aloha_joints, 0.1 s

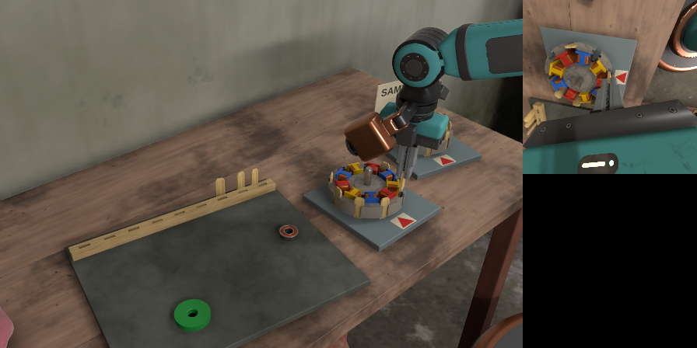R joints 49 -12 122 0 70 -93, 362 -341 104, 0 0 -100, -70 72 0, 3. Camera 855 439 710, -22 -79 -57, -96 27 0
[0.848, -0.207, 2.122, 0.003, 1.228, -1.622, 0.02]

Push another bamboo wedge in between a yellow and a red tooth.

[0.848, -0.206, 2.129, 0.004, 1.218, -1.622, 0.00]
